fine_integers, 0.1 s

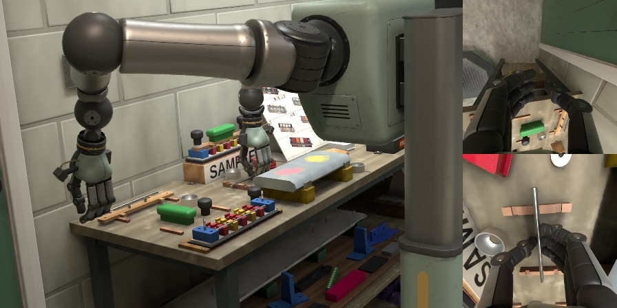R 591 -335 24, 1 0 -100, -100 -1 -1, 4, tips 0 -13 145, 23 9 147, 0 8 147, -23 8 147. L 550 348 126, 28 -2 -96, 96 -1 28, 16, tips 0 17 145, 23 -16 146, 0 -16 147, -23 -16 146. Base. Camera -563 1248 585, 60 -76 -25, -80 -60 -6
59053,-33511,2407,-22280,22064,-91,354,0,-1299,14466,2303,870,14658,0,825,14669,-2303,806,14670,54978,34792,12615,20789,20506,2748,1567,0,1747,14471,2303,-1554,14615,0,-1591,14686,-2303,-1554,14630,0,0,0

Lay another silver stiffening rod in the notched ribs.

59070,-33509,2403,-22272,22054,-79,0,0,-241,14033,2303,377,14482,0,227,14468,-2303,352,14492,56564,37198,12956,20427,20146,3362,1623,0,1791,14479,2303,-1485,14608,0,-1552,14680,-2303,-1528,14629,0,-8,4
